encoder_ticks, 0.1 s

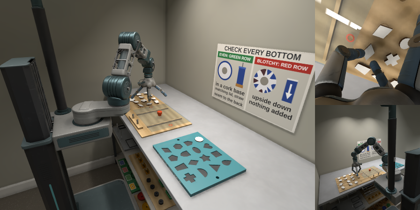R joints 18 -63 31 99 0 50 -28, 507 238 70, 0 0 -100, 29 96 0, 24, tips 0 -21 158, 124 0 138, 0 21 158, -124 0 138. Torso joints 588. Base. Camera 25 -924 558, 39 83 -40, 90 -43 -1
2252,1329,2402,3169,2052,2622,1731,24,0,-21,158,124,0,138,0,21,158,-124,0,138,588,0,0,2048

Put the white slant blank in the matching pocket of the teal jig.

2249,1332,2434,3170,2052,2590,1715,23,0,-21,157,125,0,138,0,21,157,-124,0,138,589,0,0,2048
